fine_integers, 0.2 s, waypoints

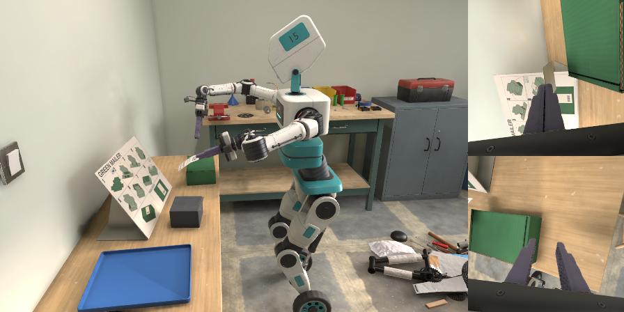R 571 -193 151, 15 42 -89, 4 -91 -42, 36. L 541 124 149, 95 2 -31, -31 -1 -95, 0. Base. Camera 419 1564 698, -3 -93 -36, -100 4 -3
57084,-19261,15059,-26946,-143,-2177,3601,54077,12376,14916,-14525,14111,-10321,0,0,0,0

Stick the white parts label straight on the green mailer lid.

57083,-19253,15087,-26931,-147,-2177,3601,51869,2329,14587,-14646,13902,-10176,0,0,3,4
